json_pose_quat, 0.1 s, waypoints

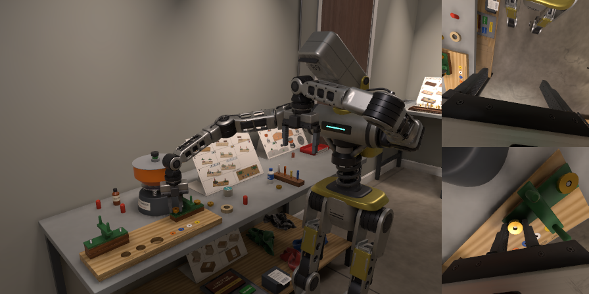R 514 -472 78, 0 0 -100, -86 51 0, 29. L 276 -38 392, 0 0 -100, 0 100 0, 110. Base. Camera 1245 637 773, -63 -71 -31, -74 67 -3
{"right": {"position": [0.514, -0.472, 0.078], "rotation": [0.001, -0.493, 0.870, 0.000], "gripper": 0.029}, "left": {"position": [0.276, -0.038, 0.392], "rotation": [0.000, 0.001, -1.000, 0.001], "gripper": 0.110}, "base": [0.000, 0.000, 0.000]}

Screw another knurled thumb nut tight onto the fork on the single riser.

{"right": {"position": [0.514, -0.471, 0.078], "rotation": [0.000, -0.491, 0.871, 0.001], "gripper": 0.000}, "left": {"position": [0.277, -0.038, 0.392]}}
